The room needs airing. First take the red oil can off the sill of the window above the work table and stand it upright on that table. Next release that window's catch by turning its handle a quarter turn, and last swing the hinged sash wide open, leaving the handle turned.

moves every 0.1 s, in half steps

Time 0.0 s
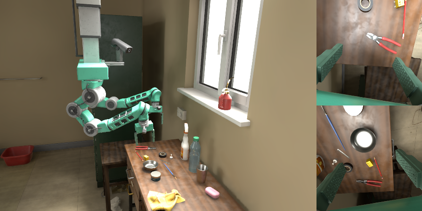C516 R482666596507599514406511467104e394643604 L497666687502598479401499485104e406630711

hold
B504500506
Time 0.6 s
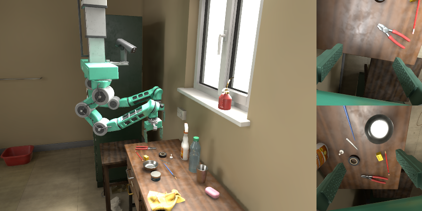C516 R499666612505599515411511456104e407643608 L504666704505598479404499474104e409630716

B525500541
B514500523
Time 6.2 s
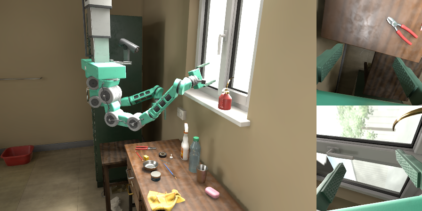C516 R584546600582475551539591483104e468627594 L505666713506598480405499468104e411630720

R508564501424504504500e515476483
R505562492426502506500
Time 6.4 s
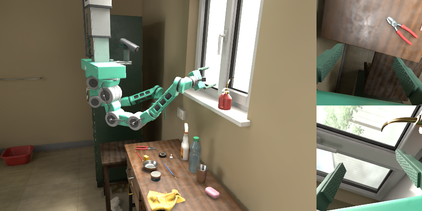C516 R585553600583490555537583459104e469625593 L505666713506598480405499468104e411630720

R503564484430500505500
R498562476434498505500
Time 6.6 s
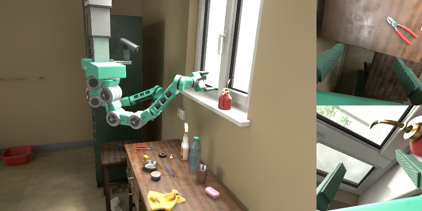C516 R585559598583505556536571439104e471623591 L505666713506598480405499468104e411630720

R496558470438498507500
R493552466442498506500
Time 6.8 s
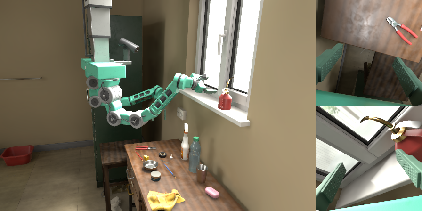C516 R584565595582519553535556425104e472621590 L505666713506598480405499468104e411630720

R493548462444496508500
R489544463450496508500
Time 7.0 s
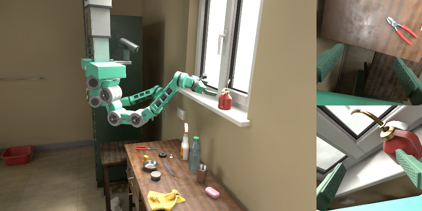C516 R583570591581531550535542416104e473619588 L505666713506598480405499468104e411630720

R487538461454496507500
R487536461458496507500
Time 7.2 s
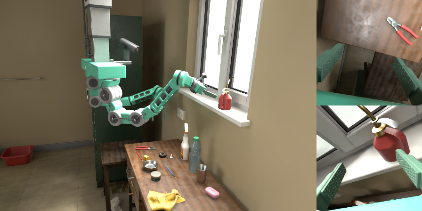C516 R582573588580538546535532412104e473617587 L505666713506598480405499468104e411630720

R487528461462496507500
R487524465467496509500
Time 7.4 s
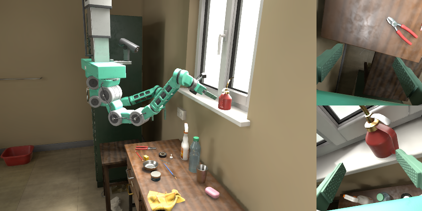C516 R581577583578548540536518409104e474616587 L505666713506598480405499468104e411630720

R488522469473496508500
R490518471474496506500
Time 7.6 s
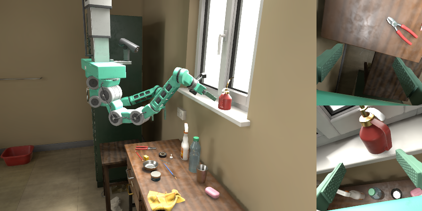C516 R580578580576553538537511408104e474614586 L505666713506598480405499468104e411630720

R490514475480496506500
R492510479484498505500
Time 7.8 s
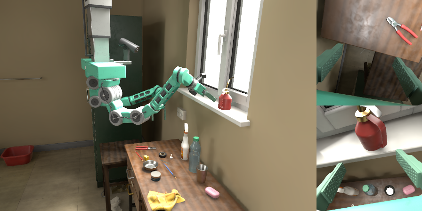C516 R578580577574558534539504408104e474613585 L505666713506598480405499468104e411630720

R495506484488498503500
R495504490492498503500
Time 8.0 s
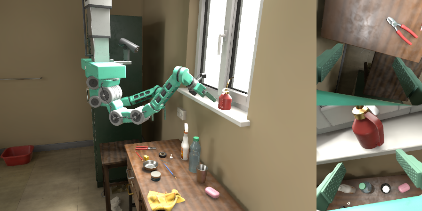C516 R578581575574560532539501408104e474613585 L505666713506598480405499468104e411630720

hold
hold
hold
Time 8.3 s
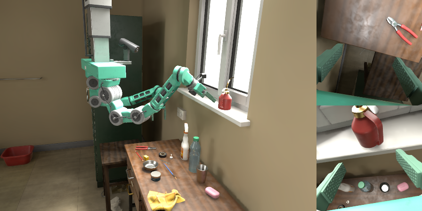C516 R578581575573560532540500408104e474612585 L505666713506598480405499468104e411630720

R523504506500500498500e512504501
R547510512502496496495e522502502
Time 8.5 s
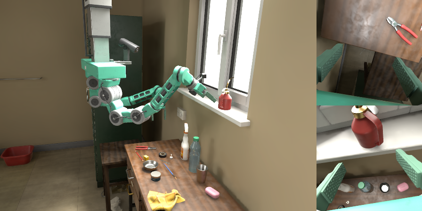C516 R579581575573560532540500408104e475612585 L505666713506598480405499468104e411630720

R566514519502494494500e528496504
R574512522502494494494e531488506
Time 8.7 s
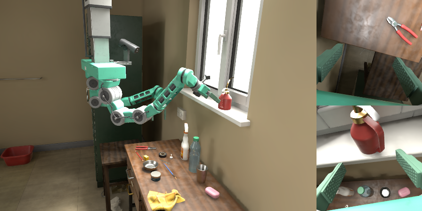C516 R586583577574558534542500409104e478612585 L505666713506598480405499468104e411630720

R572514525502496496500e531488510
R570514527502498496500e531488512
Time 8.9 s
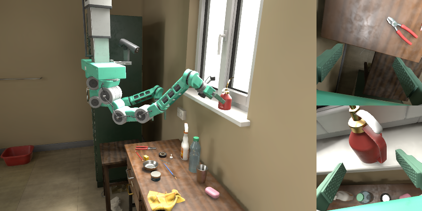C516 R593584580574557536544500410101e482610586 L505666713506598480405499468104e411630720

R564514527
R558512528
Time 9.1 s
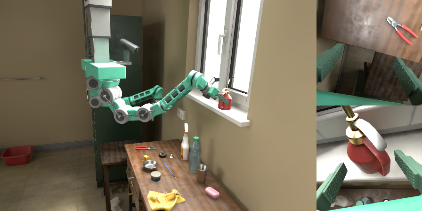C516 R600586583574557536544500410098e485609587 L505666713506598480405499468104e411630720

R550510524
R540508519
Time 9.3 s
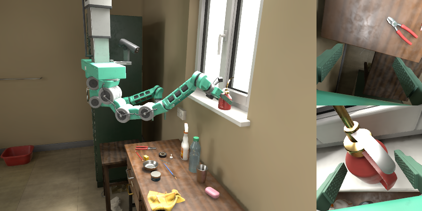C516 R605587585574557536544500410098e487607589 L505666713506598480405499468104e411630720

R523506510
hold
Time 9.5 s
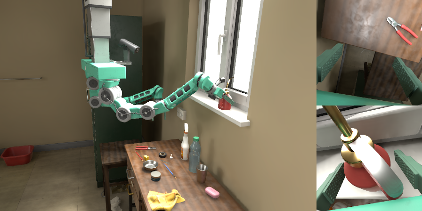C516 R609587586574556536544500410098e488606589 L505666713506598480405499468104e411630720

hold
hold
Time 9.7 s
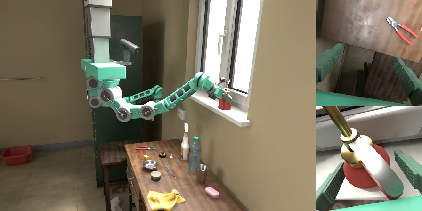C516 R609588586574556536544500410098e488606589 L505666713506598480405499468104e411630720

hold
R500500502500500500460
R500500502500500500460
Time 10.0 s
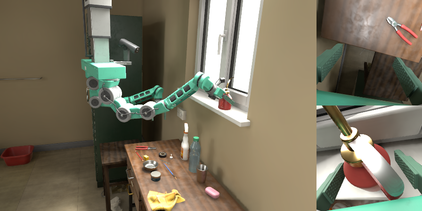C516 R609588587574556536544500410098e488606589 L505666713506598480405499468104e411630720

R500500500500500500460
hold
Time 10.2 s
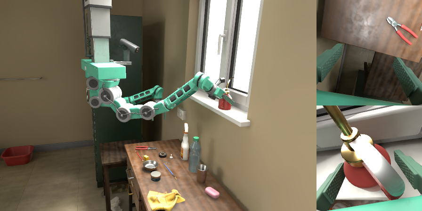C516 R609588587574556536544500410094e488606590 L505666713506598480405499468104e411630720

hold
R500500500500500500460
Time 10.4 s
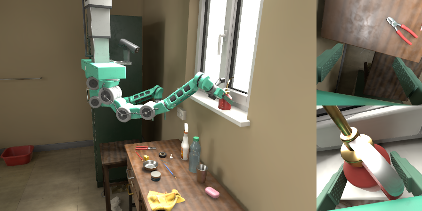C516 R609588587574556536544500410078e488606589 L505666713506598480405499468104e411630720

R500500500500500500460
R500498500500500500490
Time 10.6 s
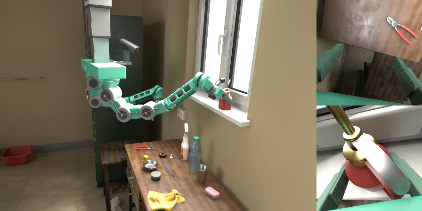C516 R609588587574556536544500410076e488606589 L505666713506598480405499468104e411630720

R500498500500500500490
R500498500500500500490
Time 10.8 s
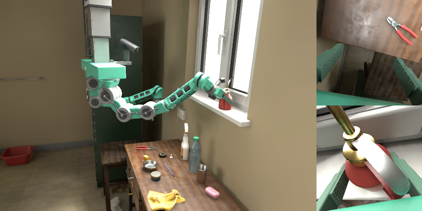C516 R609588587574556536544500410075e488606589 L505666713506598480405499468104e411630720

hold
R496488498
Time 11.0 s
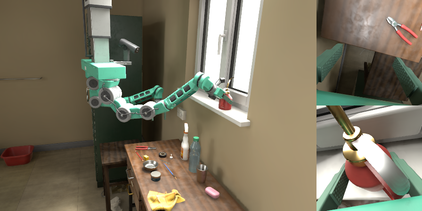C516 R609588587574556536544500410075e488606589 L505666713506598480405499468104e411630720

R492476497
R490466497
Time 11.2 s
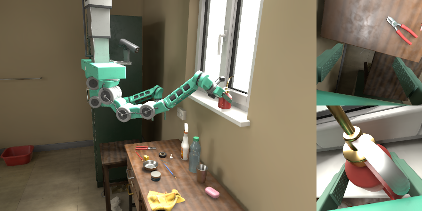C516 R607585586574556536544500410075e488605589 L505666713506598480405499468104e411630720

R490466497
R492478497
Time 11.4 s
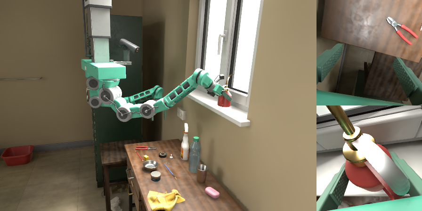C516 R606582586574556536544500410075e488604589 L505666713506598480405499468104e411630720

hold
hold
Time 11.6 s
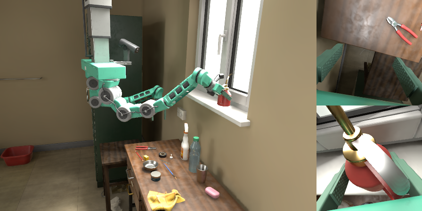C516 R606582586574557536544500410075e488603589 L505666713506598480405499468104e411630720

R502498502502498498500
hold
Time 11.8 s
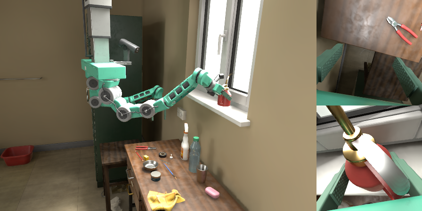C516 R606582586574556537544500410075e488603589 L505666713506598480405499468104e411630720

hold
R477496490500504500500
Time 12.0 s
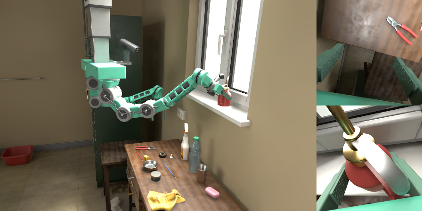C516 R606582586574556537544500410075e488603589 L505666713506598480405499468104e411630720

R452496480500508500500
R429496469500512500500
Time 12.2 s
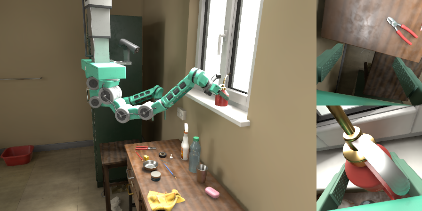C516 R602581584575556535542500409075e486606588 L505666713506598480405499468104e411630720

R419498464500512500500
R409502461500514500500
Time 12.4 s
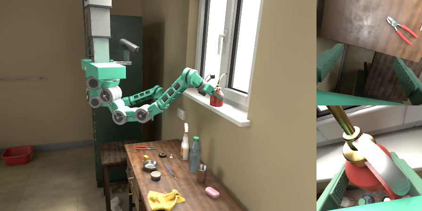C516 R591581580578556530536500407075e481611588 L505666713506598480405499468104e411630720

R400512457500516500500
R400532455500520500500
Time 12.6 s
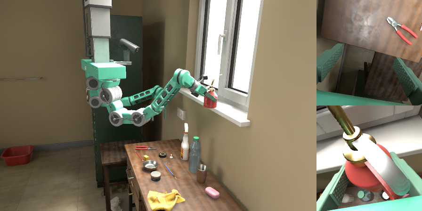C516 R581583575580555525530500405075e475617587 L505666713506598480405499468104e411630720

R408552457500520502500
R425576462500520502500
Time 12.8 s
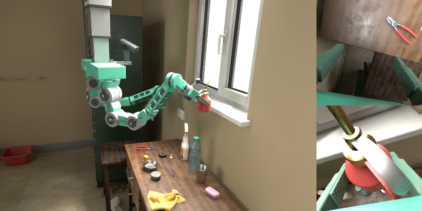C516 R571589571581556519523500403075e468624588 L505666713506598480405499468104e411630720

R443590468500520500500
R462604475500518500500
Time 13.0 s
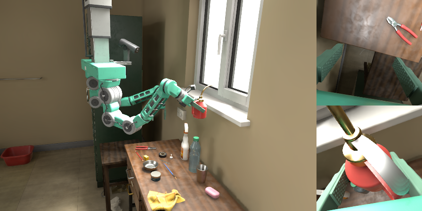C516 R566599568582555513516500401075e461632591 L505666713506598480405499468104e411630720

R474612480500518500500
R483612483500516500500
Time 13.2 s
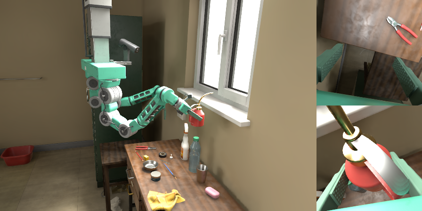C516 R564611566583556508509500400075e454640594 L505666713506598480405499468104e411630720

R487612485500516500500
R489612485500516500500
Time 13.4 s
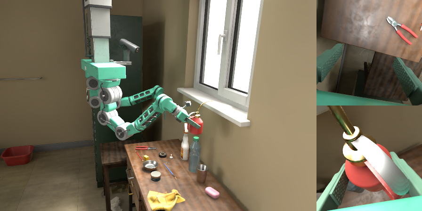C516 R563623564583556503504500400075e448646598 L505666713506598480405499468104e411630720

R489614485500516500500
R487614485500516500500
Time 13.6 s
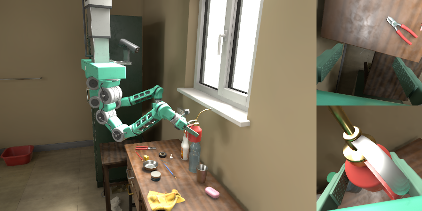C516 R561635563583556498498500400075e442651602 L505666713506598480405499468104e411630720

R487612485500516500500
R487612487500516500500
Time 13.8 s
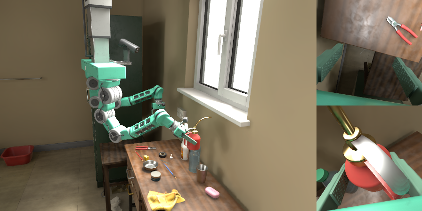C516 R560647561583556493492500400075e436655605 L505666713506598480405499468104e411630720

R487612487500516500500
R487610487500514500500
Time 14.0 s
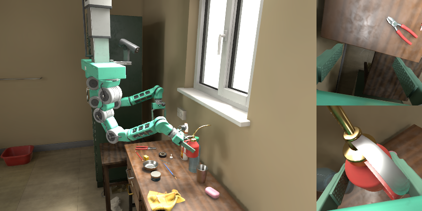C516 R559659560582556489486500401075e430657608 L505666713506598480405499468104e411630720

R489612487500514500500
R489614489500514500500
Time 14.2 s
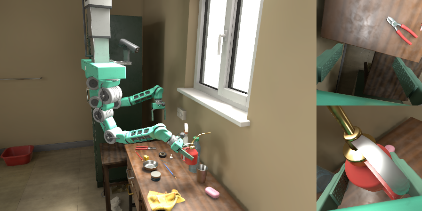C516 R558668559582556486483500401075e426659611 L505666713506598480405499468104e411630720

R491612491500512500500
R493608492500508500500
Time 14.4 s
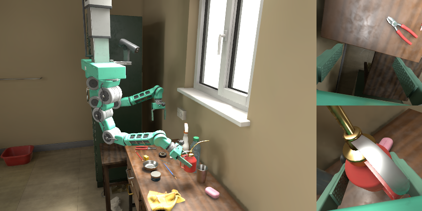C516 R557680558581556482478500402075e423660612 L505666713506598480405499468104e411630720

R496602494502506498500
R498590496
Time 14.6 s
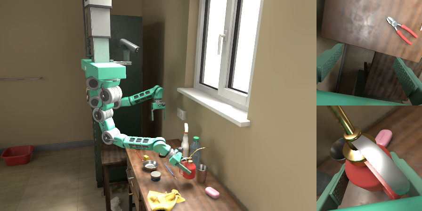C516 R556691557580556480476500403075e421662613 L505666713506598480405499468104e411630720

R500574498
R502558500
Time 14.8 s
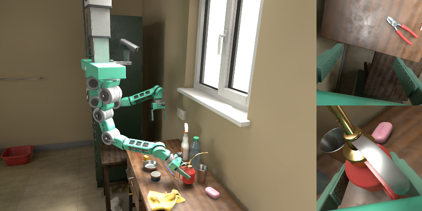C516 R556701557581556480476500403075e421662613 L505666713506598480405499468104e411630720

R502544500
R500532500
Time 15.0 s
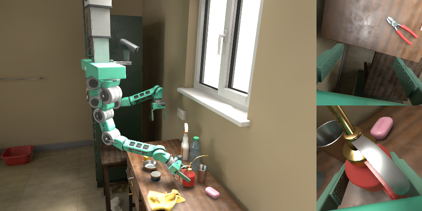C516 R556705557581556480476501403075e421663613 L505666713506598480405499468104e411630720

R500524500
R500512500
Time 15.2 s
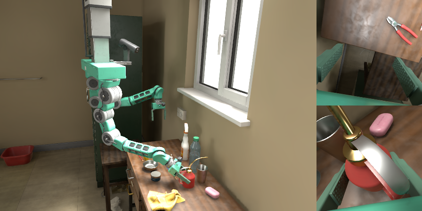C516 R556708557581556480476500403075e422663613 L505666713506598480405499468104e411630720

R500504500
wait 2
R500506500500500500522
